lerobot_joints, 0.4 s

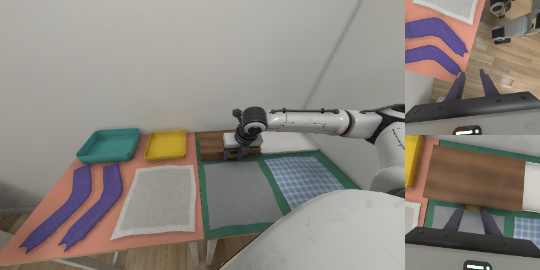R joints 70 78 -79 128 62 -80 77, 420 -363 823, 31 -14 -94, -42 -91 0, 50. L joints 95 65 -82 115 98 -101 -39, 400 300 934, 0 0 -100, -100 0 0, 44. Torso joints 293. Base. Head -31 39. Camera 143 -44 1273, 66 -40 -64, -51 -86 0
{"right_j1.pos": 70.0, "right_j2.pos": 78.1, "right_j3.pos": -79.2, "right_j4.pos": 127.5, "right_j5.pos": 62.0, "right_j6.pos": -80.2, "right_j7.pos": 76.7, "right_grip.pos": 39, "left_j1.pos": 95.3, "left_j2.pos": 65.1, "left_j3.pos": -81.9, "left_j4.pos": 114.6, "left_j5.pos": 97.6, "left_j6.pos": -100.9, "left_j7.pos": -39.4, "left_grip.pos": 34, "t1.pos": 293.1, "forward.pos": 0.0, "left.pos": 0.0, "turn_left.pos": 0.0, "pan.pos": -30.9, "tilt.pos": 39.5}

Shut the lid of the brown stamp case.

{"right_j1.pos": 69.3, "right_j2.pos": 77.9, "right_j3.pos": -79.6, "right_j4.pos": 127.1, "right_j5.pos": 61.4, "right_j6.pos": -79.7, "right_j7.pos": 76.8, "right_grip.pos": 36, "left_j1.pos": 95.4, "left_j2.pos": 65.1, "left_j3.pos": -81.9, "left_j4.pos": 114.5, "left_j5.pos": 97.6, "left_j6.pos": -100.9, "left_j7.pos": -39.3, "left_grip.pos": 34, "t1.pos": 293.1, "forward.pos": 0.0, "left.pos": -0.1, "turn_left.pos": 0.0, "pan.pos": -30.9, "tilt.pos": 39.5}
